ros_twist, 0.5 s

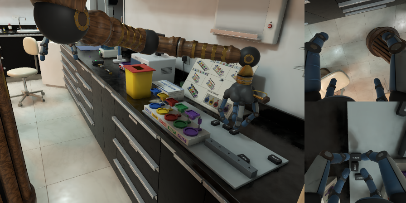R 596 -656 63, 0 0 -100, -22 98 0, 52, tips 0 -36 179, 36 0 179, 0 36 179, -36 0 179. L 508 266 264, 0 0 -100, 0 -100 0, 195, tips 0 110 179, 110 0 179, 0 -110 179, -110 0 179. Base. Camera -336 -696 506, 83 40 -39, 45 -89 4

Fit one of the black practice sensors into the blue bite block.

right_twist: {linear: {x: -0.008, y: -0.009, z: -0.055}, angular: {x: 0.00, y: 0.00, z: -0.03}}
right_gripper: {position: 0.052}
right_thumb: {thumb_x: 0.000, thumb_y: 0.000, thumb_z: 0.000}
right_index: {index_x: -0.002, index_y: 0.000, index_z: 0.000}
right_middle: {middle_x: 0.000, middle_y: -0.003, middle_z: 0.000}
right_ring: {ring_x: 0.000, ring_y: 0.000, ring_z: 0.000}
left_twist: {linear: {x: 0.000, y: -0.001, z: 0.000}, angular: {x: 0.00, y: 0.00, z: 0.00}}
left_gripper: {position: 0.195}
left_thumb: {thumb_x: 0.000, thumb_y: 0.000, thumb_z: 0.000}
left_index: {index_x: 0.000, index_y: 0.000, index_z: 0.000}
left_middle: {middle_x: 0.000, middle_y: 0.000, middle_z: 0.000}
left_ring: {ring_x: 0.000, ring_y: 0.000, ring_z: 0.000}
cmd_vel: {linear: {x: 0.000, y: 0.000}, angular: {z: 0.000}}
